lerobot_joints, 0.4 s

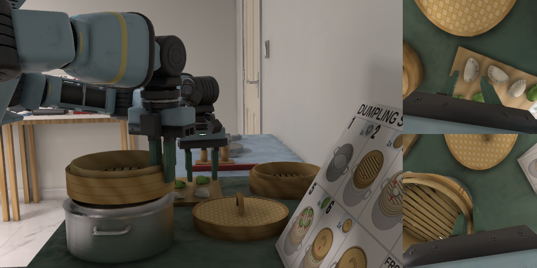R joints 133 10 -101 77 -75 85 -7, 547 -9 140, -1 0 -100, 96 -29 -1, 14. L joints 101 46 -66 91 77 -100 -29, 560 293 62, 0 0 -100, -94 -34 0, 50. Torso joints 365. Base. Camera 760 -767 335, -18 97 -15, 98 18 -2
{"right_j1.pos": 133.4, "right_j2.pos": 9.5, "right_j3.pos": -100.5, "right_j4.pos": 77.5, "right_j5.pos": -75.0, "right_j6.pos": 85.0, "right_j7.pos": -7.2, "right_grip.pos": 13, "left_j1.pos": 100.9, "left_j2.pos": 46.1, "left_j3.pos": -66.3, "left_j4.pos": 91.5, "left_j5.pos": 76.8, "left_j6.pos": -99.5, "left_j7.pos": -28.7, "left_grip.pos": 46, "t1.pos": 365.4, "forward.pos": 0.0, "left.pos": 0.0, "turn_left.pos": 0.0}

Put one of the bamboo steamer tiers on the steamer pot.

{"right_j1.pos": 133.2, "right_j2.pos": 10.1, "right_j3.pos": -100.7, "right_j4.pos": 78.5, "right_j5.pos": -75.2, "right_j6.pos": 84.6, "right_j7.pos": -6.9, "right_grip.pos": 0, "left_j1.pos": 100.9, "left_j2.pos": 46.1, "left_j3.pos": -66.3, "left_j4.pos": 91.5, "left_j5.pos": 76.8, "left_j6.pos": -99.5, "left_j7.pos": -28.6, "left_grip.pos": 46, "t1.pos": 365.4, "forward.pos": 0.0, "left.pos": 0.0, "turn_left.pos": 0.0}
